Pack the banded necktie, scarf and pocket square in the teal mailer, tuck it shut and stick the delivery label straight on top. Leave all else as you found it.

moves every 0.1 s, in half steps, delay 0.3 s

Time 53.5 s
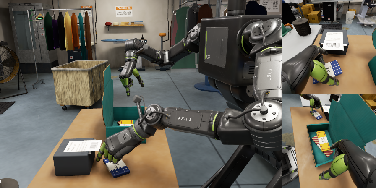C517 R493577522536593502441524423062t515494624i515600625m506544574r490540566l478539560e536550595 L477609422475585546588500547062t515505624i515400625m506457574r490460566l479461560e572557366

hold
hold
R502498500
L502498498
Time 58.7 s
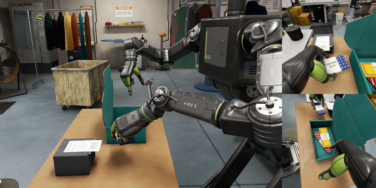C517 R493577524536593506444526422062t515494624i515600625m506544574r490540566l478539560e536549595 L487593440484584552595500530035t516487624i515419626m506455563r490458556l478458551e570553365

L488476622500516500500e421510575
L487480620500514500500e425508582
L485484619500514502500e430508589
L484488613498512502500e438504591
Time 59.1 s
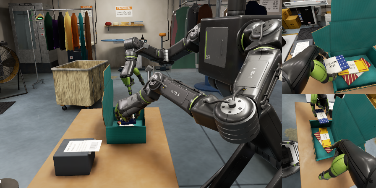C517 R493577524536593506444526422062t515494624i515600625m506544574r490540566l478539560e536549595 L486588466491584553599499517035t516487624i515419626m506455563r490458556l478458551e554557378

L486494601498510502500e451502584
L491500582500510502500
L495510552
L497514526502502500500
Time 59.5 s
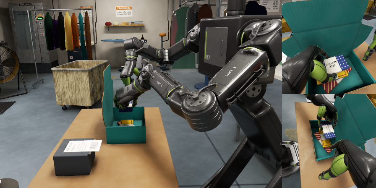C517 R493577525536593506444526422062t515494624i515600625m506544574r490540566l478539560e536549595 L482586491496585553600500507035t516487624i515419626m506455563r490458556l478458551e540558397

L500508508
L502502500
hold
hold
